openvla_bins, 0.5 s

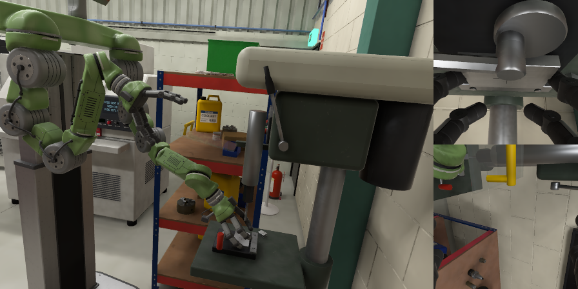R -142 -67 766, 79 62 -1, 59 -75 -30, 126, tips 18 -74 147, 18 74 146, -18 74 147, -18 -74 146. L 96 304 906, 62 78 7, 18 -23 96, 76, tips 18 47 147, 18 -45 147, -18 -27 146, -18 27 146. Camera 560, 8 -97 -25

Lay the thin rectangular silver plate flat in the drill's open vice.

128 128 128 128 128 128 255 128 128 128 128 128 128 128 128 128 128 128 128 128 129 128 128 128 128 122 128 128 127 127 127 128 128 131 127 128 125 127
